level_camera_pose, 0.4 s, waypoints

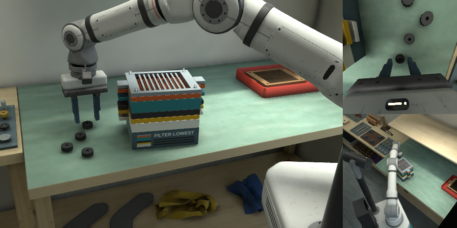R -216 466 907, 0 100 -1, -92 0 -39, 42. Camera 1302, 1 45 90, 100 -3 0
R446616477500600499408500461042

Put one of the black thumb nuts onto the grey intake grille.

R446621477500600499408500461042
